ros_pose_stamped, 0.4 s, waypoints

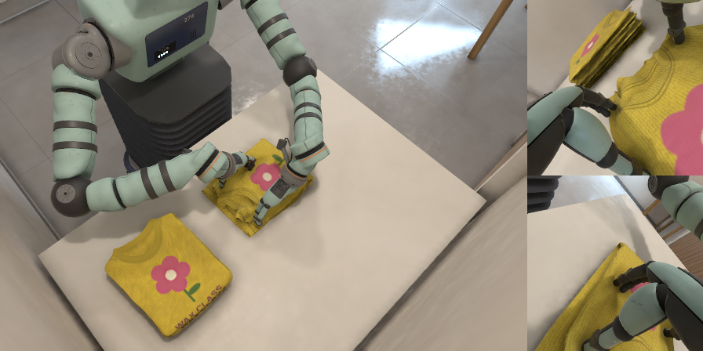R 442 -87 28, 0 -5 -100, 0 100 -5, 77, tips 12 -6 105, 18 84 105, 3 84 105. L 572 -85 23, 0 -6 -100, -7 100 -6, 81, tips 13 10 103, 18 -85 105, 3 -84 105. Base. Camera 861 -428 996, -33 36 -87, 69 73 4
right_pose: {position: {x: 0.4417, y: -0.0865, z: 0.0276}, orientation: {x: 0.001, y: -1.000, z: 0.023, w: 0.002}}
right_gripper: {position: 0.0767}
right_thumb: {thumb_x: 0.0125, thumb_y: -0.0056, thumb_z: 0.1046}
right_index: {index_x: 0.0180, index_y: 0.0838, index_z: 0.1054}
right_middle: {middle_x: 0.0032, middle_y: 0.0836, middle_z: 0.1050}
left_pose: {position: {x: 0.5723, y: -0.0853, z: 0.0226}, orientation: {x: -0.036, y: 0.999, z: -0.032, w: 0.000}}
left_gripper: {position: 0.0806}
left_thumb: {thumb_x: 0.0129, thumb_y: 0.0104, thumb_z: 0.1032}
left_index: {index_x: 0.0176, index_y: -0.0848, index_z: 0.1053}
left_middle: {middle_x: 0.0033, middle_y: -0.0842, middle_z: 0.1051}
base: {forward: 0.0000, left: 0.0000, turn_left: 0.000}

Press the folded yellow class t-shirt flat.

right_pose: {position: {x: 0.4418, y: -0.0917, z: 0.0240}, orientation: {x: 0.001, y: -1.000, z: 0.019, w: 0.003}}
right_gripper: {position: 0.0806}
right_thumb: {thumb_x: 0.0125, thumb_y: -0.0106, thumb_z: 0.1036}
right_index: {index_x: 0.0180, index_y: 0.0888, index_z: 0.1044}
right_middle: {middle_x: 0.0032, middle_y: 0.0912, middle_z: 0.1050}
left_pose: {position: {x: 0.5728, y: -0.0900, z: 0.0211}, orientation: {x: -0.035, y: 0.999, z: -0.031, w: 0.000}}
left_gripper: {position: 0.0805}
left_thumb: {thumb_x: 0.0138, thumb_y: 0.0144, thumb_z: 0.1012}
left_index: {index_x: 0.0176, index_y: -0.0888, index_z: 0.1043}
left_middle: {middle_x: 0.0033, middle_y: -0.0892, middle_z: 0.1051}
